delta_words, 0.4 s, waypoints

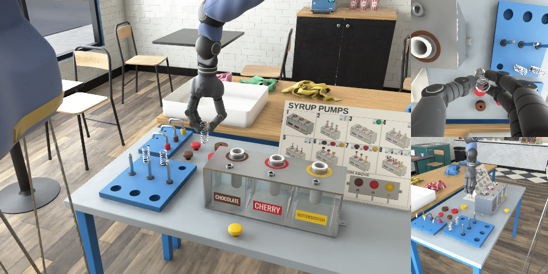R -9 516 1137, -5 100 2, -93 -5 38, 13, tips 0 -17 176, 15 19 178, -15 18 178. Base. Camera 727, -1 44 90, 100 2 0

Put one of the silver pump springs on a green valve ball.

R right 96 up 45 near 57 tipaway 0 close 13t500524488i500479491m500481492 B500500500
